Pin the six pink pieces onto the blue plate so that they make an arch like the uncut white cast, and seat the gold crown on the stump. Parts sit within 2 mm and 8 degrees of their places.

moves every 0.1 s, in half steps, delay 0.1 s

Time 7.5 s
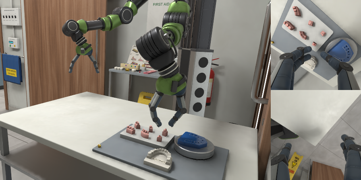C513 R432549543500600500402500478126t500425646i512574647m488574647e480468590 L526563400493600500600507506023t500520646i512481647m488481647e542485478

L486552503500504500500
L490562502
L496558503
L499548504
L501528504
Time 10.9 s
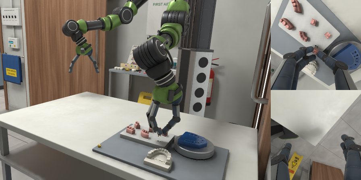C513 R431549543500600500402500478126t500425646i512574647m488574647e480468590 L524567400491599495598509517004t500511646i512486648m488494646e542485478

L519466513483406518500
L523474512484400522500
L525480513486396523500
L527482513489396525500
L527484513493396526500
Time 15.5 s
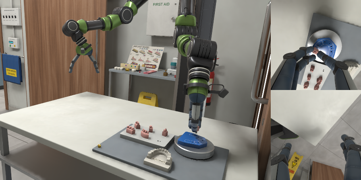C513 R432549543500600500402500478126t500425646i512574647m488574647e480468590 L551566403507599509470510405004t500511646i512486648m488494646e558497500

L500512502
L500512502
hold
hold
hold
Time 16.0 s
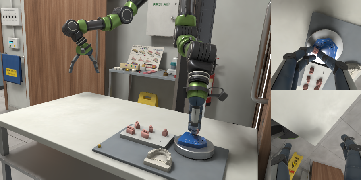C513 R432549543500600500402500478126t500425646i512574647m488574647e480468590 L550568403507599508470510405004t500511646i512486648m488494646e558497500

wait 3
L503502504
L502506502
L502510502
L502508502
hold
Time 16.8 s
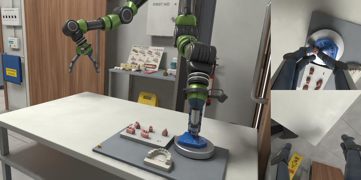C513 R432549543500600500402500478126t500425646i512574647m488574647e480468590 L551570403507599509470510405004t500511646i512486648m488494646e558497500

hold
hold
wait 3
L500500502
hold
hold
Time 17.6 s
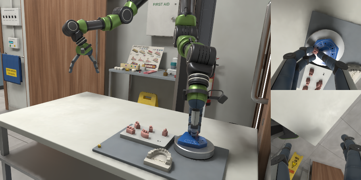C513 R432549543500600500402500478126t500425646i512574647m488574647e480468590 L551570403507599508470510405004t500511646i512486648m488494646e558497500

Lt500498499i500506498
Lt500499500i500502500
Lt500501500i500499500m500499500
Lt500503500i500498500m500497500
Lt500504500i500497499m500496500
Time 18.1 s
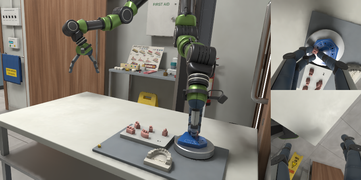C513 R432549543500600500402500478126t500425646i512574647m488574647e480468590 L550570403507599508470510405006t500511646i512484648m488493646e558497499

Lt500505500i500496499m500495500
Lt500511500i500493499m500490500
Lt500511501i500497500m500491501
Lt500510501i500500499m500493501
Lt500507501i500502500
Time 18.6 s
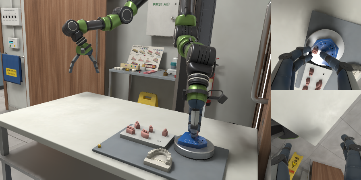C513 R432549543500600500402500478126t500425646i512574647m488574647e480468590 L550570403507599508470510405023t500520645i512479647m488483646e558497500

L502496502t500506500m500498500
L502480502i500501500
L497458505500504502500t500503501
L469442518499522504500t500498500
L434438539497544507500t500495500
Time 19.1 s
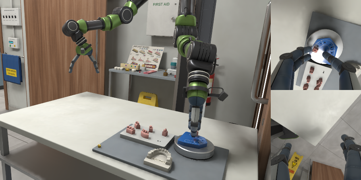C513 R432549543500600500402500478126t500425646i512574647m488574647e480468590 L550567403506599508469510405028t500526646i512480647m488481646e558497500

L397452559498562509500
L372468572498572509500
L355486580496574511500
L349502581496576511500
L357520579496574509500
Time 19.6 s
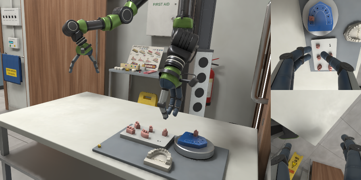C513 R431549543500600500402500478126t500425646i512574647m488574647e480468590 L525560415504600503429505430023t500521645i512480647m488481646e556499510

L371534570496570509500
L405546555495556507500
L440546536497542507500
L469534520
L487518509
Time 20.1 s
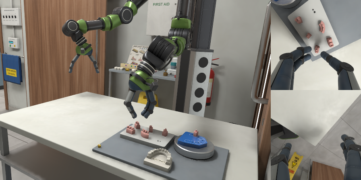C513 R431549543500600500402500478126t500425646i512574647m488574647e480468590 L507568425501600500408501460023t500521645i512480647m488481646e554499512

hold
L501502504500502500500
hold
hold
L502514502i500501500
L504530499t500499500
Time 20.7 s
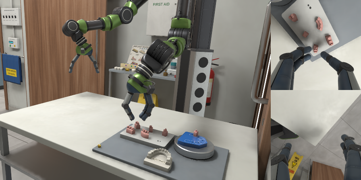C513 R432549543500600500402500478126t500425646i512574647m488574647e480468590 L506569425500600500408500462023t500521645i512480647m488481646e554499512

L504540499
L504538499
L502526502
hold
hold
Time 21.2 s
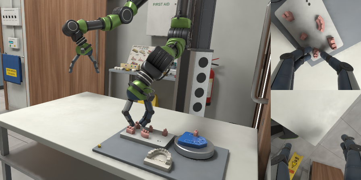C513 R432549543500600500402500478126t500425646i512574647m488574647e480468590 L506576425501600500408501462022t500520645i512481647m488481646e553499510

hold
hold
Lt500496500i500505500m500505500
hold
Lt500496500i500505500
Lt500496500i500505500m500505500
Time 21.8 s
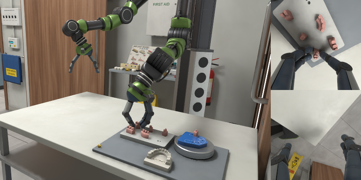C513 R432549543500600500402500478126t500425646i512574647m488574647e480468590 L506576425500600500408500462015t500517645i512485647m488484646e553499510

Lt500496500i500505500m500505500
Lt500498500i500506500m500505500
Lt500498499i500502499m500501499
Lt500496498i500502498m500501499
hold
